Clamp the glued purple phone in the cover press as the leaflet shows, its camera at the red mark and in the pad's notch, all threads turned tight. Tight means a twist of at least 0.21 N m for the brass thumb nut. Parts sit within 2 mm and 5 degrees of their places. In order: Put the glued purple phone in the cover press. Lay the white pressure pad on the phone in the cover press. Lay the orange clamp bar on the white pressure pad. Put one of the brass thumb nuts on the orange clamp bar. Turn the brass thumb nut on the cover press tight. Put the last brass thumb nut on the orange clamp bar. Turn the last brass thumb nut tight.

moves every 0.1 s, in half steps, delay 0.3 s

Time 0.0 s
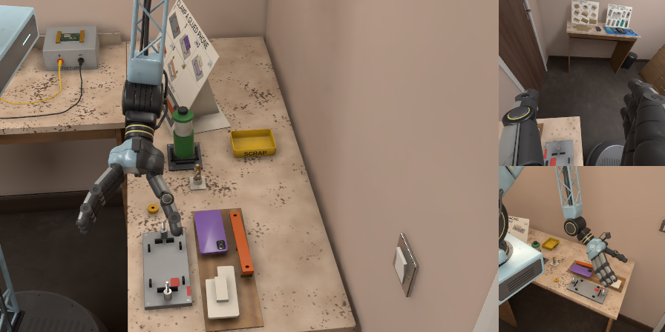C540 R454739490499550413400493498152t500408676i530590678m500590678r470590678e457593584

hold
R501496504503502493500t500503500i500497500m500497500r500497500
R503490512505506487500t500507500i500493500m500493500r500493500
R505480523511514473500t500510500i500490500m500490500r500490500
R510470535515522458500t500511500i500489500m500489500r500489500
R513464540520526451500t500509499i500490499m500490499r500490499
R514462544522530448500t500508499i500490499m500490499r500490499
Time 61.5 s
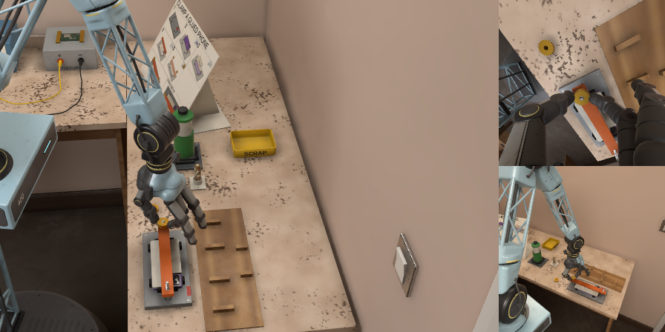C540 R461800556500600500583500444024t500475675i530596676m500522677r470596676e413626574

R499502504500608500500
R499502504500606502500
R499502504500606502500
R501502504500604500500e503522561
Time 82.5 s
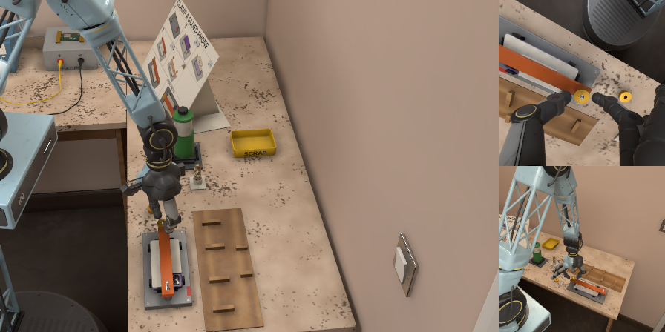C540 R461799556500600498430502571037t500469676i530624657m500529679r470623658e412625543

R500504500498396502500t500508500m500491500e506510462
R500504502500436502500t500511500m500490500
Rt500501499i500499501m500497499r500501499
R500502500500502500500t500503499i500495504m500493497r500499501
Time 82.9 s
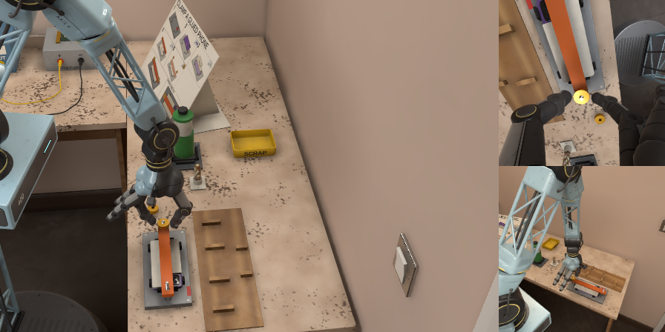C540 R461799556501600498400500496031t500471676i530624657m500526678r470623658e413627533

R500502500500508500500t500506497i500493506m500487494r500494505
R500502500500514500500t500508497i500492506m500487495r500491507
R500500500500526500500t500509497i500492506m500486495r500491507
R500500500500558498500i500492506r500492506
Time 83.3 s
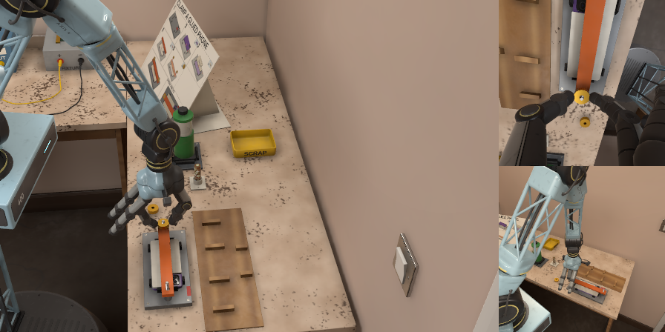C540 R461800556500600498402500478025t500474676i530622659m500523678r470622659e414628532

R500500500502590498500i500492505r500492505
R500500500502606498500i500492505r500492505
R500500500500610498500i500492505r500493504
R500500500500612498500i500492505r500492504
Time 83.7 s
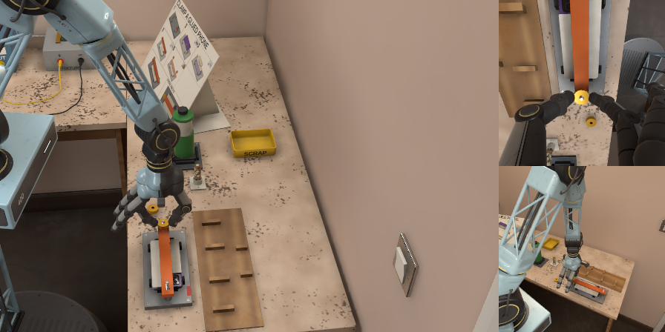C540 R461800556500600498400501509024t500475675i530613666m500522677r470612667e413627537

R500500500500612498500i500492505r500493504
R500500498500614498500i500491504r500493503e499496551
R500500498500616498500r500494503
R500500500500618498500
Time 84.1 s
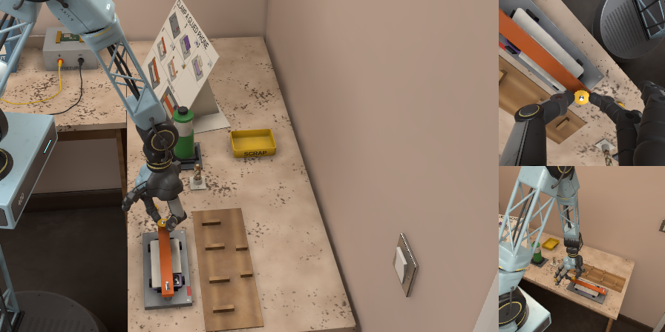C540 R461800556500600498439502579024t500475675i530603672m500522677r470603673e413625546

R500500498502618498500i500498501r500497501
R498500498502616498500
R498500498500616498500
R498500500500618498500
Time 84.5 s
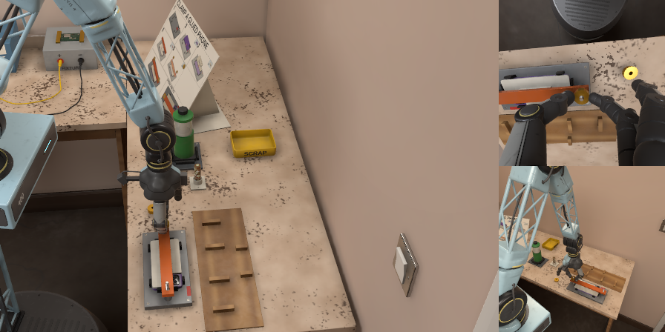C540 R461800556500600498510502599024t500475675i530595675m500522677r470597676e413625554

R498500500500618498500e499502553
R498500500500618498500
R498500500500618498500
R500500500500616498500
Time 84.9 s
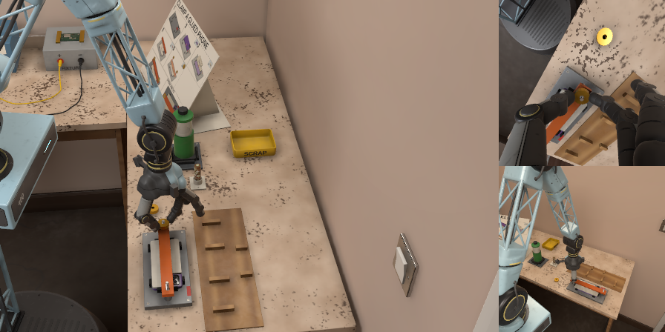C540 R461800556500600498588501547024t500475675i530595676m500522677r470595676e413625565

R500500500502612498500
R500500500502612498500
R498500500500612498500e498512558
R500500500500610498500
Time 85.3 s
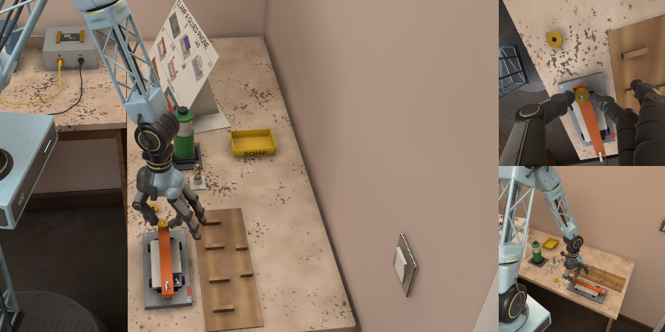C540 R461800556500600498593499463024t500475675i530594676m500522677r470595676e413627575

R500498500500608498500
R500498498500608498500
R500500500500608498500
R500500500500606498500e501522563
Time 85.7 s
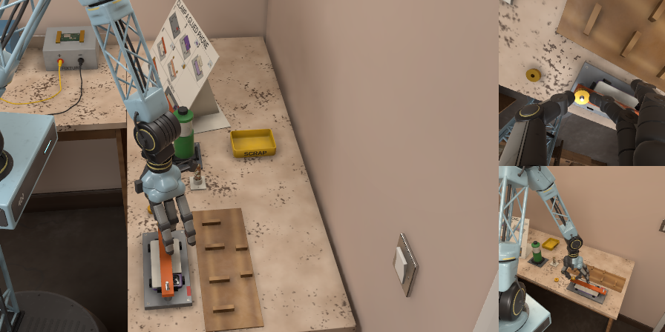C540 R461800556500600498545498411024t500475675i530594676m500522677r470595676e413629584

R500500500500604498500
R500500500500602498500
R500500500500600498500
R500500500500600498500
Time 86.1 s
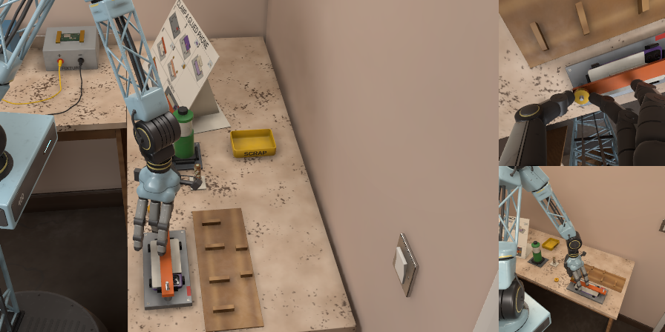C540 R461800555500600499467499406024t500475675i530594676m500522677r470595676e413632595

R500500500500598498500e499534564
R500500498500596500500
R500500498500592500500
R500500500500564500500
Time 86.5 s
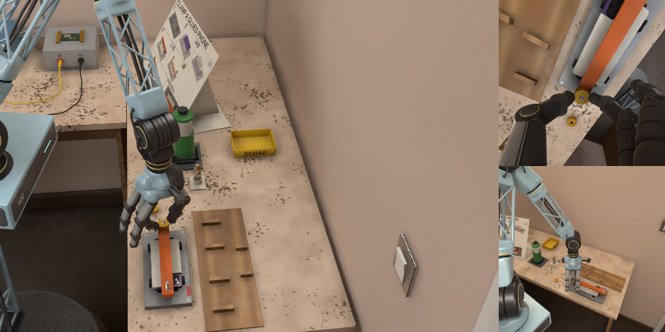C540 R461800556500600498411500454024t500475675i530594676m500522677r470595676e413638607

hold
R500502500500504500500
hold
Rt500507498m500488496
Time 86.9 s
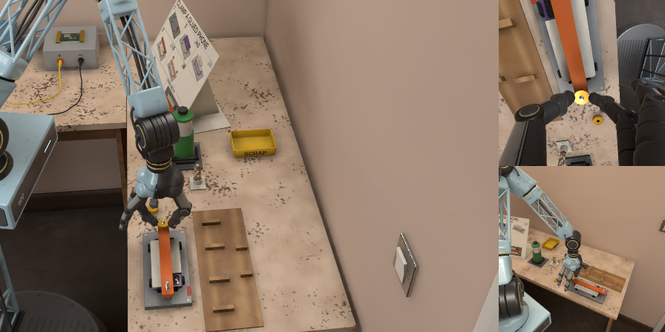C540 R461800555500600498401500514024t500475675i530594676m500522677r470595676e414644618

R500498500t500503499m500495499
Rt500499500m500501500
R500496500
R500496500500494500500t500499500m500501500
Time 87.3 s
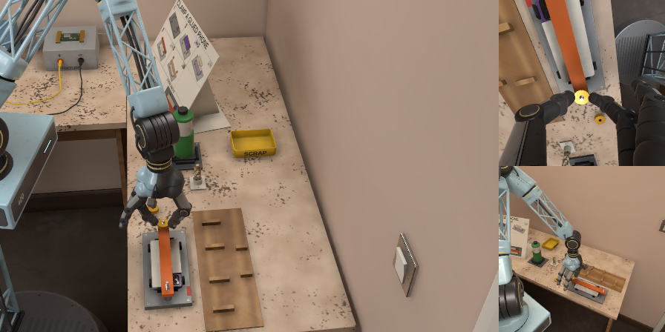C540 R461800555500600498401500516024t500475675i530594676m500522677r470595676e414644618

R500496500500466500500t500499500
R500498498500432500500t500497500m500502500
R500500498500412500500t500496500m500503500e498468451
R500500498500406500500t500497500
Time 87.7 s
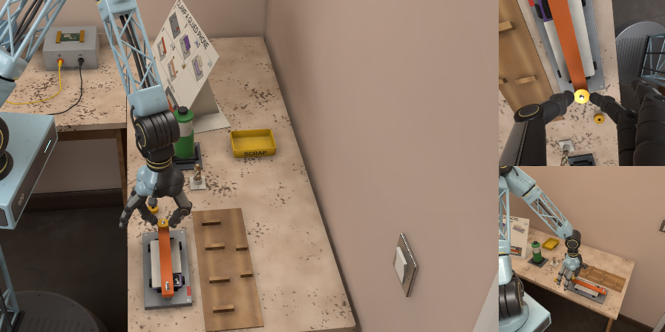C540 R461799556500600498400500506027t500474675i530594676m500524678r470595676e413643616

R500500500500404500500i500513494m500503500r500512494
R500500500500404500500t500498500i500520489r500517491
R500500500500406498500i500520488m500502500r500521488
R498500500498404498500i500515489r500519487
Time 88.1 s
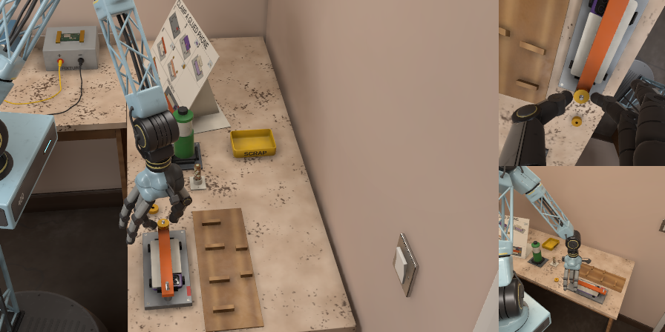C540 R461799556501600498414500449032t500471675i530595676m500526678r470595676e413638608

R498498500498402498500i500512491r500513490
R500498500498400500500i500509493r500508493
R500500500498398500500r500504496e499484449
R500500500498396500500i500502498
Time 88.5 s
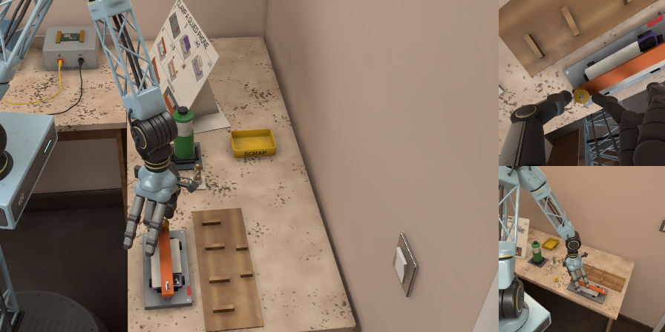C540 R461799556503600498477499403036t500469675i530619662m500529678r470620661e412630592

R498500500498394498500r500502499
R500500498498392498500
R500500498498392498500i500503497
R500500500498392498500
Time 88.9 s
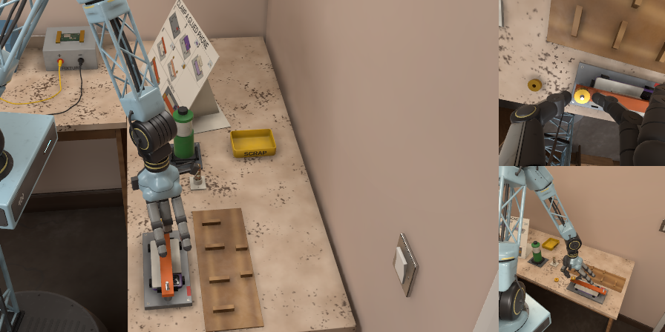C540 R461799556503600499543498410036t500469675i530623659m500529678r470624657e412628584

R500502500496390499500
R498504500496388499500
R500506500496386499500
R500504498495390497500
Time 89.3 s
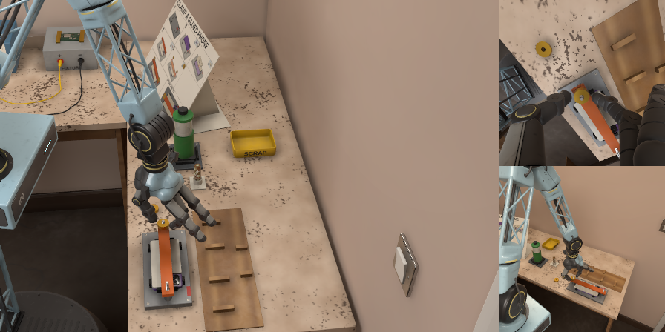C540 R461800556505600500595495469036t500469675i530622659m500529678r470625657e411625571

R500502498498428498500
hold
R500500502500498500500
hold
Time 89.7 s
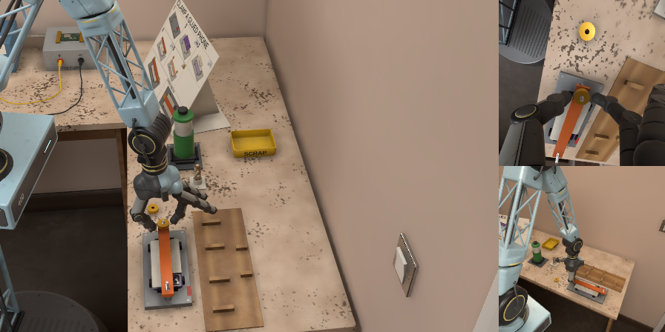C540 R461801556506600501586495551036t500469675i530622659m500529678r470625657e412625560

hold
R500500498
Ri500503497m500499500
Rt500504500m500496500
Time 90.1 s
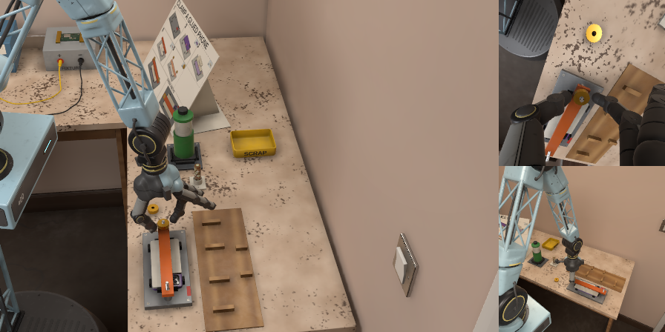C540 R461801556506600501585495552036t500469675i530622659m500529678r470625657e412625560

R500500500500502500500t500507500m500492500
R500500498500504500500t500510500i500503497m500489500
R500500498500504500500t500501500i500503497m500498499
R500500500500508500500t500505498i500501499m500489496r500497502
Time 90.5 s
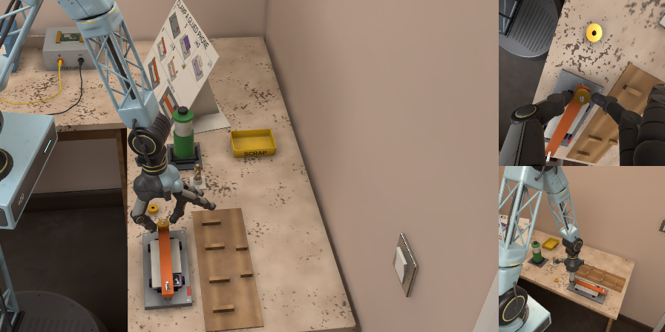C540 R461801556506600501586495551033t500470675i530622660m500527678r470625657e412625560

R500500500500512500500t500511495i500498502m500478490r500494505
R500500500502524500500t500517493i500494505m500471487r500493506
R500500500502538500500i500492506r500492506e500500518
R500498500504554501500t500518494i500492506m500471488r500492506
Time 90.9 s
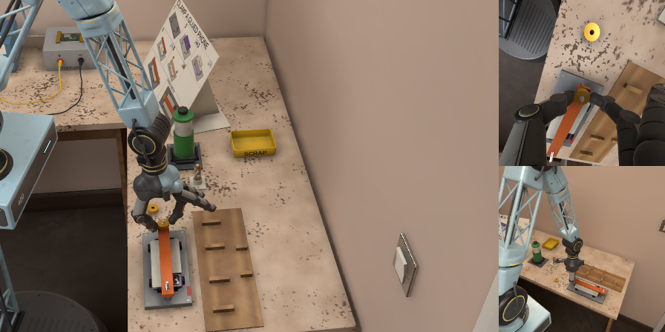C540 R461801556506600501588494547025t500474675i530620661m500523678r470623658e412625560

R498498500504562501500i500493505r500492506
R500498498504566499500i500494504m500472488r500492505
R500498500504566499500i500495503r500492505
R500498500504564501500r500492505
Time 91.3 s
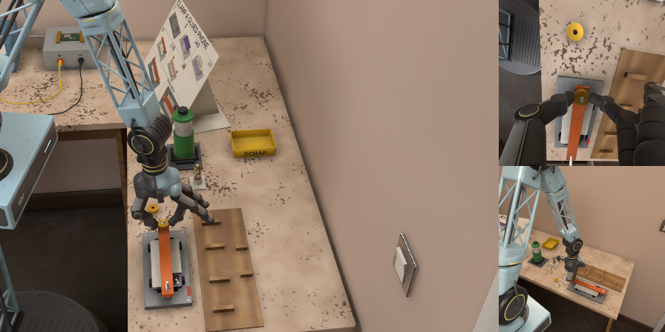C540 R461801556506600501599494512023t500476675i530611668m500522677r470613666e412625564

R500498500504558501500t500518493i500496502r500492505
R501498504502550500500i500496502r500492505e500502531
R500500502502542500500i500495503r500494503
R500500500502526500500i500495502
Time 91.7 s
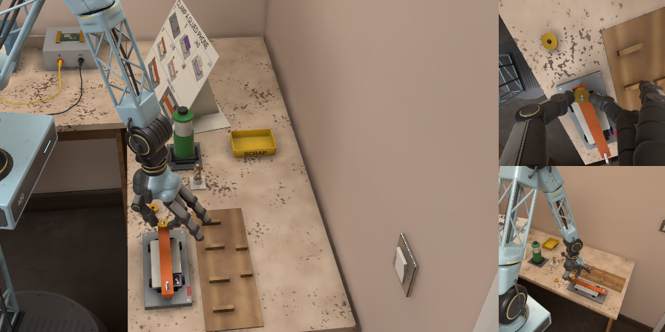C540 R461801555506600501594495466023t500476675i530606671m500521677r470604672e412625568

hold
Ri500497501r500498501
Ri500496502r500497501
Rt500514495m500477491r500498501
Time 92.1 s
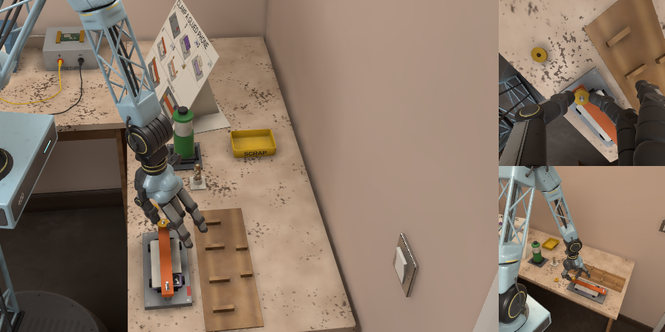C540 R461800556506600501586495449023t500475675i530600674m500522677r470598675e412625571

R500498500t500506498i500499500m500491497r500501500
R500496500t500499500i500502499m500500501r500502499
R500494500498500500500m500501500
R500494500498494500500t500499500
R500496500498464500500m500500499
R500500498496430501500t500498500m500502499
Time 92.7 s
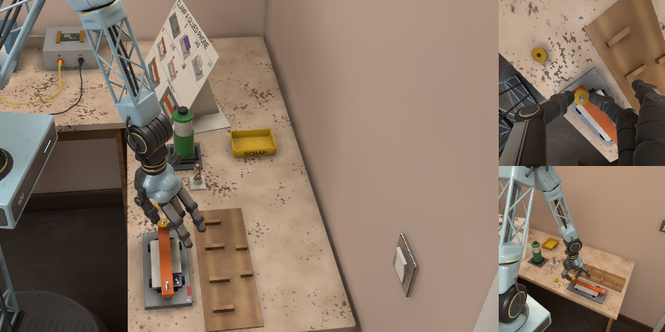C540 R461800556506600501586495449025t500474675i530597675m500523678r470597676e412625571

R500502498494410499500t500497500m500503500
R500504500494404499500m500503500
R500504500494402499500i500504498m500502500r500504498
R500504498496408499500t500499500i500515491m500502500r500515492
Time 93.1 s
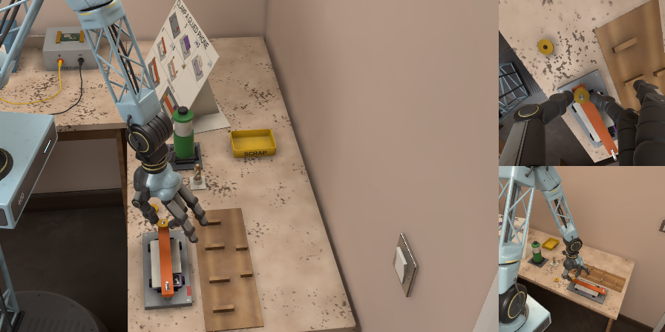C540 R461800555506600501596495473028t500473675i530598675m500524678r470597675e411625569

R500502500498440500500t500499500i500516490m500502500r500519489
Rt500498500i500516489r500516489
R500500500500498500500i500513490r500511492
Ri500510492r500508493
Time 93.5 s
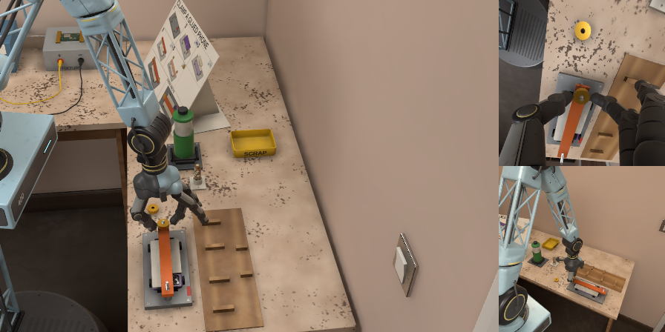C540 R461801555506600500590494542033t500471675i530603673m500527678r470602673e412624561

Ri500507495r500508494
R500500500i500504497
Rt500501500r500504496
Rt500504500m500496500
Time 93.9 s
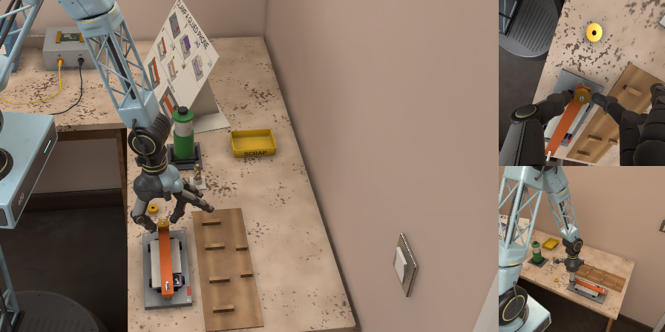C540 R461801555506600501586494551036t500469676i530621660m500528678r470621661e412624560

R500500498500502500500t500508500m500493500
Rt500510500m500489500
R500500500500504500500t500501500m500498500
R498500500500508500500t500505498i500496503m500490496r500496504
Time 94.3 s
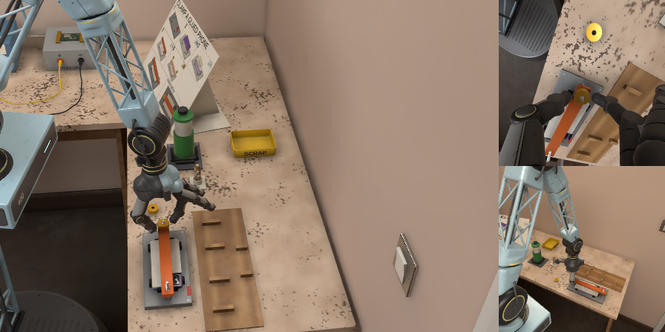C540 R461801556506600501586494551035t500470675i530624657m500528678r470624658e412624560

R498502500500512500500t500512495i500493506m500479491r500493506
R500502500502524500500t500517493i500493506m500471487
R500500500502536500500i500492506m500472488r500492506
R498498500502546502500t500516494i500492506m500473489r500492506
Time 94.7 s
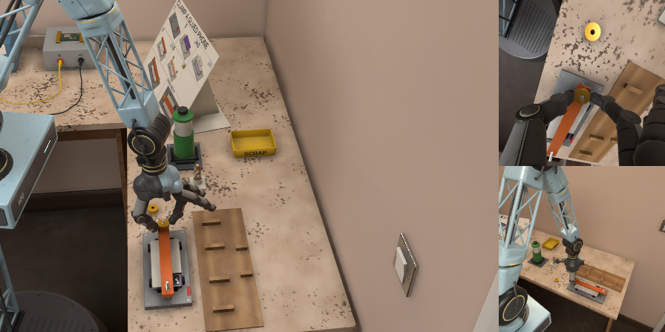C540 R461801555506600501588494547026t500475675i530622659m500524678r470623658e412625561

R498500500504552501500t500513496i500492506m500479492r500492506
R498500500504556501500t500515495i500492505m500476491r500492505e497502525
R498498500504558499500t500516495i500492505m500474490r500492505
R498498502502556500500t500517494i500492505m500471488r500492505
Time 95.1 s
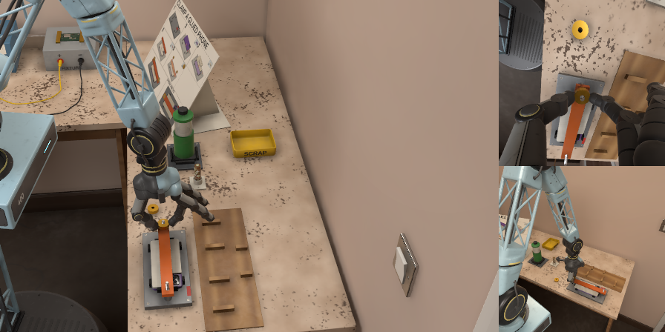C540 R461801555506600501598494521023t500476675i530613666m500522677r470613666e413625563

R500500500502552500500i500492505r500492505
R500500502502534502500t500517493r500493504
Ri500497502r500496502
R501500504500502500500
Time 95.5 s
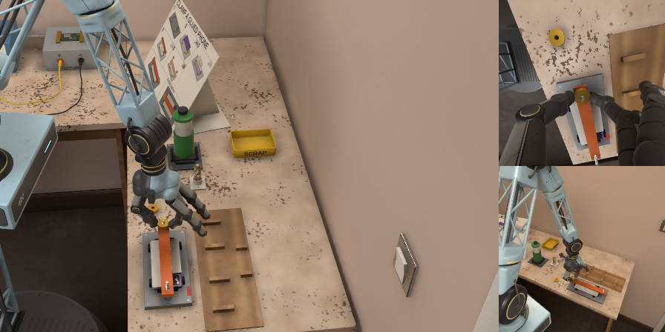C540 R460801555506600501599494485023t500476675i530605671m500523678r470605671e412625567

Rr500498501
Rt500514495i500500499m500477491
R500498502t500505498i500500499m500491497r500499500
R500496502t500499500i500501500m500500501r500501500
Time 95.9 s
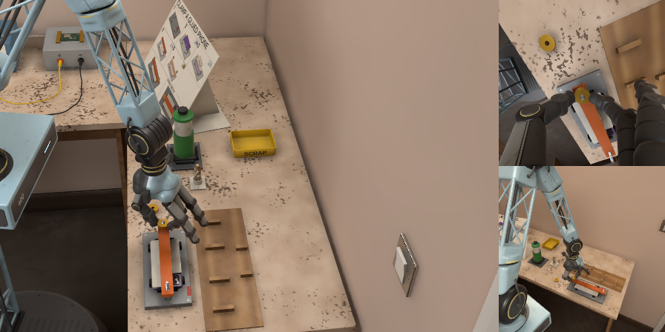C540 R460801555506600501595495470023t500476675i530600675m500522677r470599675e412625569

R500494502i500501500m500501500
R500490502t500499500
R502478500500500502500t500499500m500500499
R500466502499498506500t500497500m500502499
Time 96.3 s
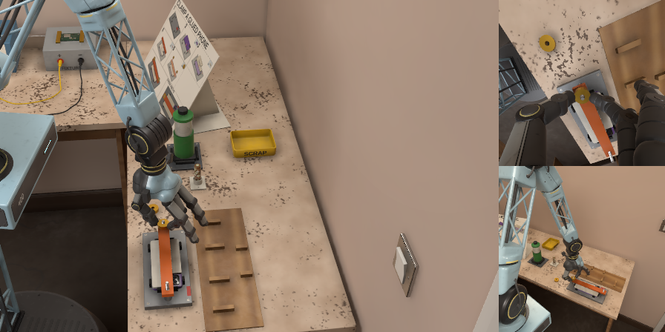C540 R460800555506600500595494470025t500475675i530600674m500523678r470598675e412625569

R494460518498478509500t500493500i500507496m500506500r500507496
R486462538498456509500t500493500i500513492m500507500r500516490
R479474556497434507500t500494500i500514491r500517489
R473490567498418502500i500511492m500503500r500511492
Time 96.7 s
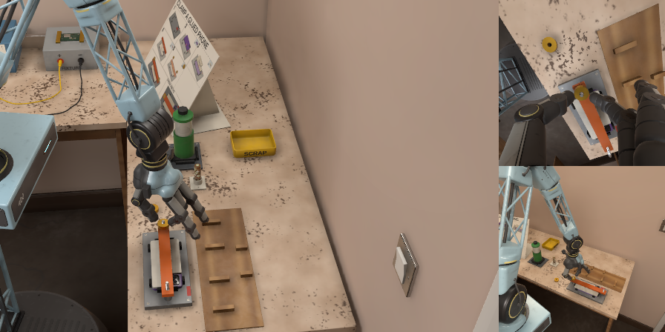C540 R460796555504600501596496471027t500474675i530600675m500524678r470599675e408623571

R471500574500410500500i500509493r500507495
R471504574500410500500i500509492r500507494
R473518565500420502500i500509493r500508493
R479532554500436502500r500506494
